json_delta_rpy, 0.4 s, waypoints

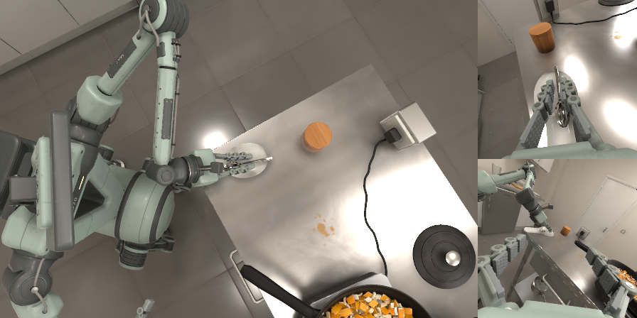R 457 -159 1097, 18 98 -12, 95 -15 27, 116. L 512 217 961, 73 39 -56, 48 -88 0, 15. Camera 525 80 1866, -4 15 -99, 96 27 1

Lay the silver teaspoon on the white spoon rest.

{"right": {"position": {"x": -0.2, "y": 0.0, "z": 0.0}}, "left": {"position": {"x": -14.5, "y": -7.8, "z": 71.5}, "rotation": {"roll": -0.1, "pitch": 0.0, "yaw": -6.2}, "grip": 0.47}}
